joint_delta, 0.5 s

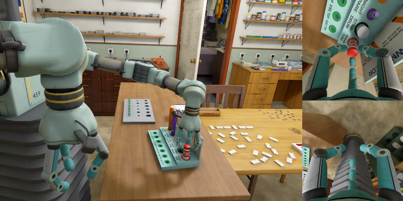R joints 134 62 -123 121 -103 104 1, 391 -323 302, 1 0 -100, -95 -32 -1, 43, tips 0 -29 147, 26 15 147, -25 15 146. L joints 79 18 -83 57 -132 103 88, 629 139 95, 0 -3 -100, 15 99 -3, 32, tips 0 25 146, 21 -12 146, -21 -12 146. Torso joints 477. Base. Camera 579 -617 592, -14 92 -37, 98 17 4

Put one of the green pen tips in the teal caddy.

R500500500501500500501501t500500500i500500500m500500500 L608549485582530605485488t500492498i493504497m507504497 B500500500
